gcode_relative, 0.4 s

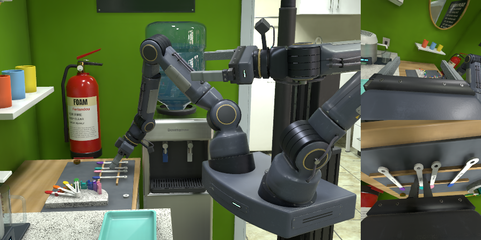R 373 -528 33, 55 -23 -81, 38 92 0, 11. L 356 159 500, 69 -72 -7, -67 -68 29, 110. Base. Camera 834 985 600, -44 -87 -24, -89 45 0

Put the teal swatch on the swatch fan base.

T1 G91 G1 X22.2 Y21.5 Z50.5 A-0.1 B-0.1 C-11.7 S0.0
T2 G91 G1 X-0.5 Y-0.1 Z0.2
